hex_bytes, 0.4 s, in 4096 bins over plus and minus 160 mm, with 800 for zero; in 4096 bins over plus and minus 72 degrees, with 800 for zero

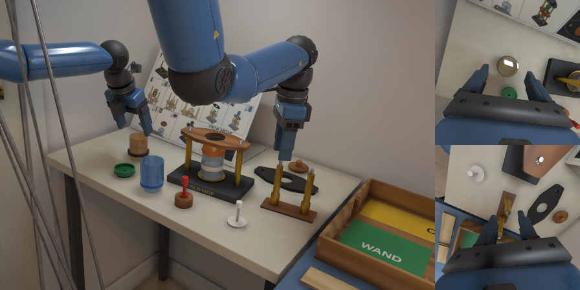R 183 389 876, 0 100 0, -7 0 100, 44. L -191 436 1067, 17 92 35, 90 0 -44, 78. Base. Camera 540, 3 40 91, 100 -8 0

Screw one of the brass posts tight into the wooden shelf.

7FF8019D78008008008888008008008008008002BE800800800
